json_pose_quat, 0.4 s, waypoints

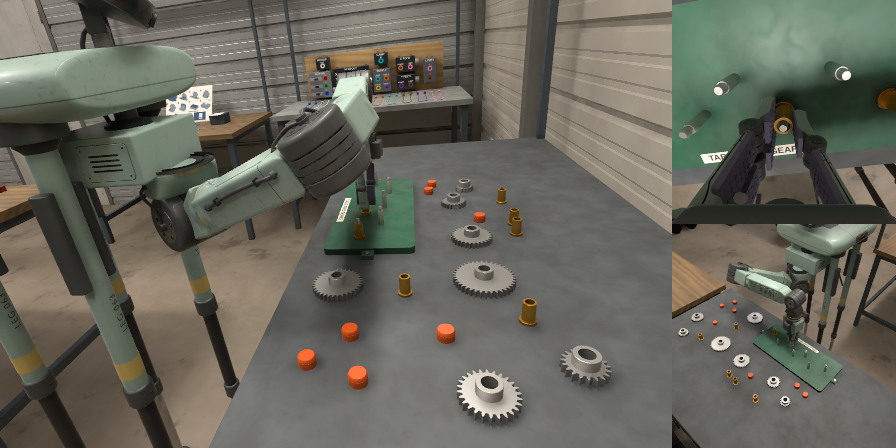R 531 219 55, 0 0 -100, -15 -99 0, 16. Base. Camera 639 -640 387, -19 89 -41, 98 16 -11
{"arm": {"position": [0.531, 0.219, 0.055], "rotation": [0.000, 0.997, -0.075, 0.000], "gripper": 0.016}, "base": [0.000, 0.000, 0.000]}

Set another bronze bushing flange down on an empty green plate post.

{"arm": {"position": [0.531, 0.219, 0.049], "gripper": 0.008}}
